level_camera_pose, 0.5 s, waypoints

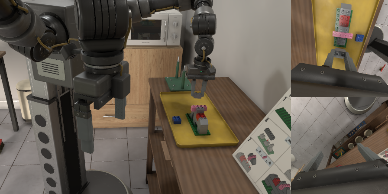R -66 281 412, 0 100 0, 38 0 92, 110. L 239 481 984, 0 100 0, -100 0 0, 31. Base. Camera 603, 2 46 89, 100 -4 0
R484570353500600500538500592110 L560620496500600500400500500031 B500500500

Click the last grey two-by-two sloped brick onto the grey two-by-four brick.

R483570353500600500538500592110 L559622489500600500401500490000
